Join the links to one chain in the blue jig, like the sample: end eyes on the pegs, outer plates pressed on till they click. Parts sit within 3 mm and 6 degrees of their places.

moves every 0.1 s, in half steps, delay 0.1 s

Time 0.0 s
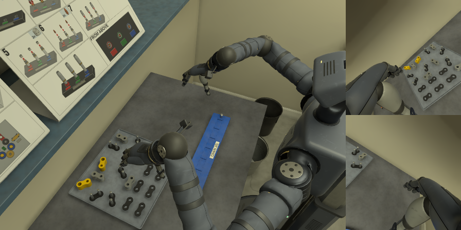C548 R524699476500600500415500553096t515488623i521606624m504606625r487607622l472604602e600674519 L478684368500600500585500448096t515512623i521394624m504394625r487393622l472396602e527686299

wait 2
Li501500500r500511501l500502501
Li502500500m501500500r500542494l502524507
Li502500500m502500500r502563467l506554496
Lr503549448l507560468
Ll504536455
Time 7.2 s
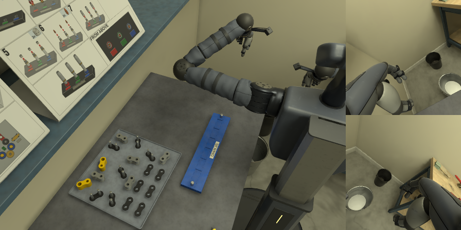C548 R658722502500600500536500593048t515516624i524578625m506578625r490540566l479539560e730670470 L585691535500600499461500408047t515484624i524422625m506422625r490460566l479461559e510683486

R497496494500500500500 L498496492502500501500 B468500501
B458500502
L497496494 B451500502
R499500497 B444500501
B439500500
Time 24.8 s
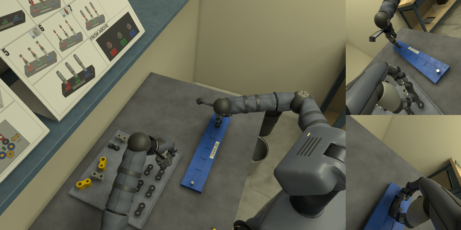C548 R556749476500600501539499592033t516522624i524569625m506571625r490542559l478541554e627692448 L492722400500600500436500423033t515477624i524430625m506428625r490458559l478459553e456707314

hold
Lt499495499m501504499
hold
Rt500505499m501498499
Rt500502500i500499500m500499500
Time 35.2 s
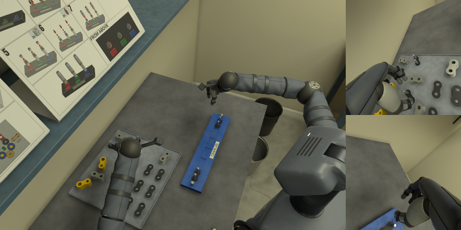C548 R543722483500600500477500597018t515524625i516570626m506544574r490540566l479539559e630679448 L457731407501600500539500408042t515482624i524424626m506425625r490460566l479461559e455708309

L457564503501486503500
L485548503
L499526502
hold
L502500501500500500500
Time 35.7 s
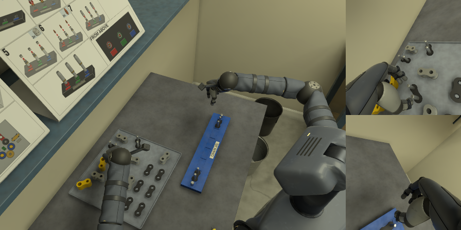C548 R543722483500600500477500597018t515524625i516570626m506544574r490540566l479539559e630679448 L446745407500600500550500413042t515482624i524424626m506425625r490460566l479461559e456712307

hold
L500502500t500503500i500497500m500497500
L501512498
L502522497
L501526498
L501526498
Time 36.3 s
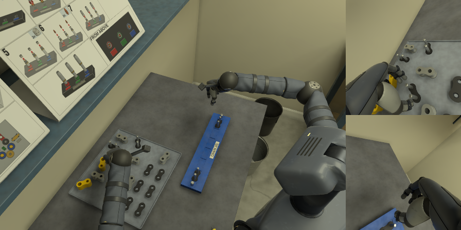C548 R543722483500600500477500597018t515524625i516570626m506544574r490540566l479539559e630679448 L446748407500600500550500413047t515484624i524422626m506422625r490460566l479461559e457713306

L500522500
L500514500
hold
hold
hold
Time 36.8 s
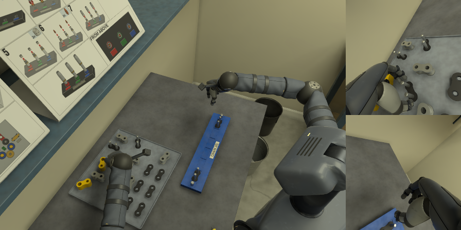C548 R543722483500600500477500597018t515524625i516570626m506544574r490540566l479539559e630679448 L446752407500600500550500413048t515484624i524422626m506422625r490460566l479461559e457715306

hold
Lt500494500i500506500m500505500
hold
Lt500495500i500506500m500505500
Lt500496500i500506500m500505500
Lt500496500i500506500m500499500
Lt500501500i499502500m500501500
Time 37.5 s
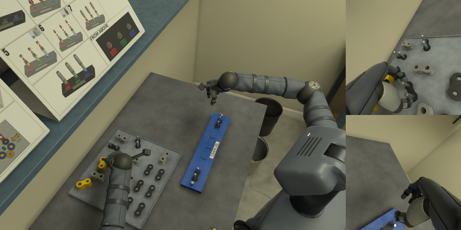C548 R543722483500600500477500597018t515524625i516570626m506544574r490540566l479539559e630679448 L446752407500600500550500413035t515478624i524429626m506427625r490460566l479461559e457715306

Lt500496499i499502499m500503499r500500499l500499500
Lr500500497l500499498
L498494499t500495499i500503499
L500472500r500500497l501500497
L504446500500502500500r500500497l501499498
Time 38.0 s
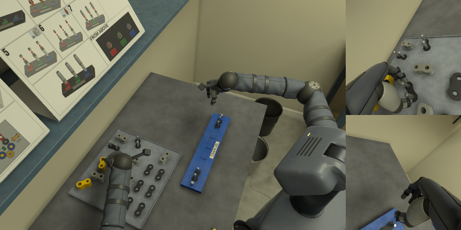C548 R543722483500600500477500597018t515524625i516570626m506544574r490540566l479539559e630679448 L446752407500600500550500413033t515478624i524431625m506428625r490459564l478461557e457715306

L521420503501508498500r500499498
L544408504499514497500m500503500r500499498l500500499
L571412508500522496500t501494499m500504499l500500499e492468523
L593426511500530496500r500500498l500500499
L605442514500536493500l500499499
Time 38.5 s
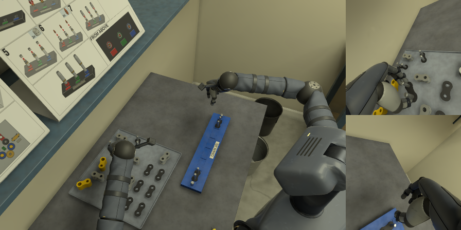C548 R543722483500600500477500597018t515524625i516570626m506544574r490540566l479539559e630679448 L455732408502600500541499409033t515477624i524432625m506428625r490459561l479460555e455708309

L613456516500538493500r500499499
L618474515500540493500t500494499r500499499l500500499
L621490514498542492500
L620498516498542492500
L620504516498540492500
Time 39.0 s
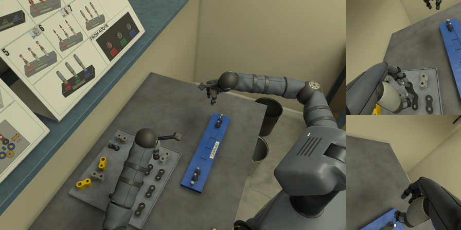C548 R543722483500600500477500597018t515524625i516570626m506544574r490540566l479539559e630679448 L486722412508600498506497400032t515477624i524432625m506428625r490458559l478459553e457707321

L620514516497538494500
L619526517497538494500
L616538515497534494500e535520555
L603552513496530495500
L576570509498520496500
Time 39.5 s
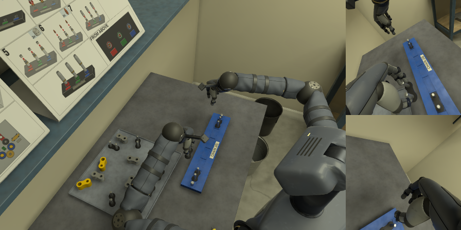C548 R543722483500600500477500597018t515524625i516570626m506544574r490540566l479539559e630679448 L518728417511599491470495405032t515477624i524432625m506428625r490458559l478459553e465712336

L545582505499512497500
L520572502
L504552500
L499526497
hold
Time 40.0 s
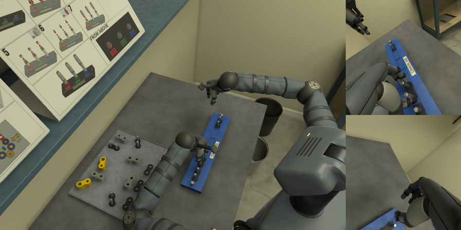C548 R543722483500600500477500597018t515524625i516570626m506544574r490540566l479539559e630679448 L530746418512599488460494409032t515477624i524432625m506428625r490458559l478459553e471721339

L500498500
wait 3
L500498500
hold
L500498500
hold
hold
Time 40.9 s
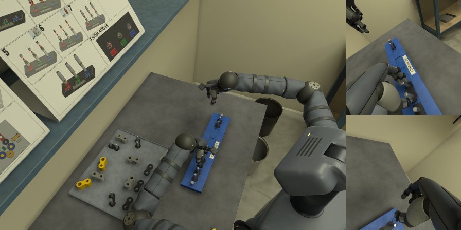C548 R543722483500600500477500597018t515524625i516570626m506544574r490540566l479539559e630679448 L530747418512599489460494409032t515477624i524432625m506428625r490458559l478459553e471722338

L500504500499500497500
L501510498500500496500
L501510498
L500506500
L501504503
L502502504503500499500
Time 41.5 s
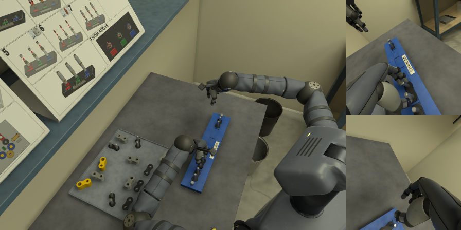C548 R543722483500600500477500597018t515524625i516570626m506544574r490540566l479539559e630679448 L530748418514598489460495409032t515477624i524432625m506428625r490458559l478459553e471723337

L500500500506500497500
L496500495509498496500
L495500497507500500500
L498500499504500505500
L503500499505500512500
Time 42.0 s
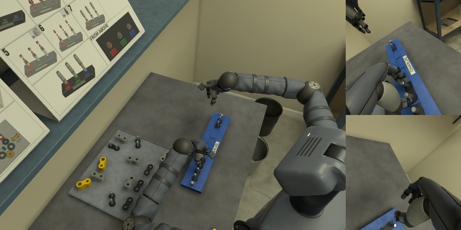C548 R543722483500600500477500597018t515524625i516570626m506544574r490540566l479539559e630679448 L529749418515599494460500408032t515477624i524432625m506428625r490458559l478459553e471724334

L506500497509500517500
L506502497508500518500
L505502496506500517500
L504500498505500512500
L504500498503500506500
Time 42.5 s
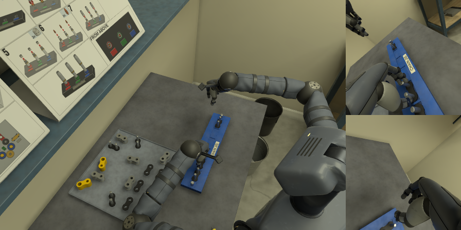C548 R543722483500600500477500597018t515524625i516570626m506544574r490540566l479539559e630679448 L530749418501600500460500408032t515477624i524432625m506428625r490458559l478459553e471724336

L503500499500500500500
L503500499499500495500
L500500500499500495500
hold
hold
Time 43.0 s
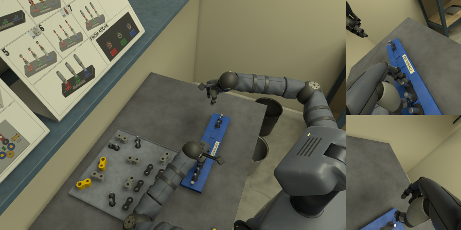C548 R543722483500600500477500597018t515524625i516570626m506544574r490540566l479539559e630679448 L531750418501600500460501408032t515477624i524432625m506428625r490458559l478459553e471724336

hold
Lt500497500i499501500m500502500
Lt500499500i500500501m500501500
Lt500502500i500498500m500498500
Lt500503500i500497500m500497500
Lt500503500i500496500m500497500
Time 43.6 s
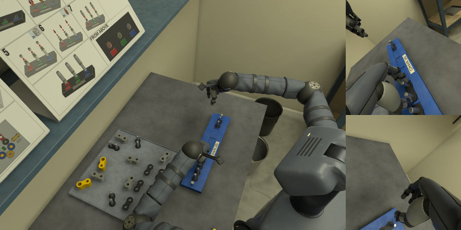C548 R543722483500600500477500597018t515524625i516570626m506544574r490540566l479539559e630679448 L530750418502600500460501408035t515479624i524431626m506427625r490458559l478459553e471724336

Lm500498500
Li500498500
Li500497500r500502503l501501502
L501488498r500501505l501501504
L501464498
L487440502500494500500i499500500r500500504l500500504
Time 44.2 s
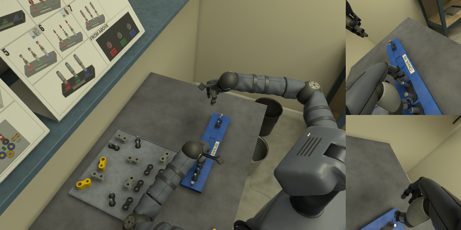C548 R543722483500600500477500597018t515524625i516570626m506544574r490540566l479539559e630679448 L530749417502600500460501408041t515481624i524425626m506424625r490459562l479460555e471724336

L465422510500484500500r500500502l500500502
L438418515500472500500r500500502l500500502
L416424521500462500500
L401438524500456500500r500501501
L393452526500452500500
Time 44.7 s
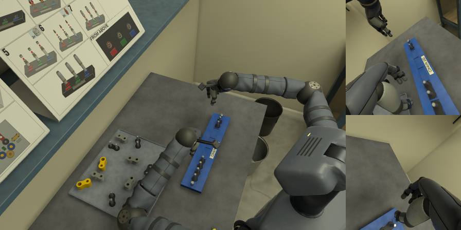C548 R543722483500600500477500597018t515524625i516570626m506544574r490540566l479539559e630679448 L518730421502600501479501402042t515481624i523425626m506424625r490459566l478461559e467714338

L388470526499450502500e483466493
L385484528499448502500
L384494530499446502500
L382498529499444502500
L382500529501444503500
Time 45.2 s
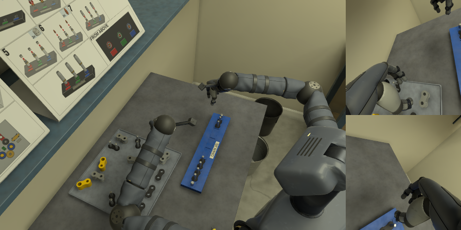C548 R543722483500600500477500597018t515524625i516570626m506544574r490540566l479539559e630679448 L488722428501600500526500403042t515481624i523425626m506424625r490460566l479461560e463706337

L385502528501444503500
L386508529501444503500
L386518529501446503500
L389534529501450503500
L395550527502454501500e518488533
